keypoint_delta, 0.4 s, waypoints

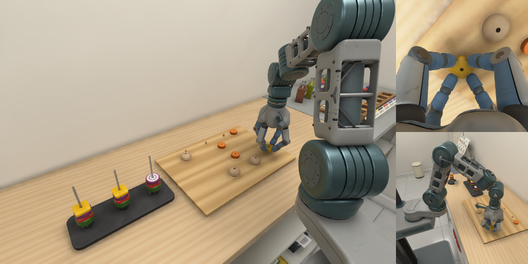R 255 466 677, 0 100 0, -63 0 78, 30, tips 0 -26 156, 25 0 156, 0 24 156, -24 0 156. Base. Camera 516, 0 52 86, 100 1 0

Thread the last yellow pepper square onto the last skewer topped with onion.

R500483500491501512509501489t500506498i488500495m500489496r511500496 B500500500
